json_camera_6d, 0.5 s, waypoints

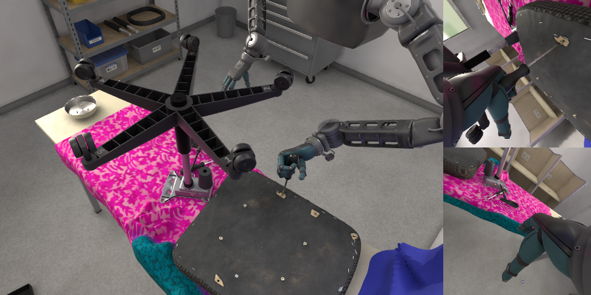R 73 -254 1489, 0 70 71, -81 42 -41, 96, tips 15 -12 123, 21 106 124, 4 106 125, -13 107 122. L 191 108 1007, -34 80 -50, 90 12 -43, 26, tips -23 6 113, 20 -36 72, 5 -34 70, -9 -28 66. Base. Camera 1023, 0 -70 -71
{"right": {"position": [0.073, -0.254, 1.489], "rotation": [0.586, 0.579, -0.567, -0.810, 0.418, -0.411], "gripper": 0.096, "thumb": [0.015, -0.012, 0.123], "index": [0.021, 0.106, 0.124], "middle": [0.004, 0.106, 0.125], "ring": [-0.013, 0.107, 0.122]}, "left": {"position": [0.191, 0.108, 1.007], "rotation": [0.282, 0.590, 0.756, 0.897, 0.118, -0.426], "gripper": 0.026, "thumb": [-0.023, 0.006, 0.113], "index": [0.020, -0.036, 0.072], "middle": [0.005, -0.034, 0.070], "ring": [-0.009, -0.028, 0.066]}, "base": [0.000, 0.000, 0.000]}

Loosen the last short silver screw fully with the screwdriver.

{"right": {"position": [0.073, -0.255, 1.490], "rotation": [0.586, 0.580, -0.566, -0.810, 0.418, -0.412], "gripper": 0.096, "thumb": [0.015, -0.012, 0.123], "index": [0.021, 0.106, 0.124], "middle": [0.004, 0.106, 0.125], "ring": [-0.013, 0.107, 0.122]}, "left": {"position": [0.175, 0.103, 1.013], "rotation": [0.299, 0.649, 0.700, 0.754, 0.289, -0.590], "gripper": 0.025, "thumb": [-0.024, 0.006, 0.113], "index": [0.020, -0.036, 0.071], "middle": [0.005, -0.034, 0.068], "ring": [-0.009, -0.028, 0.061]}, "base": [0.000, 0.000, 0.000]}
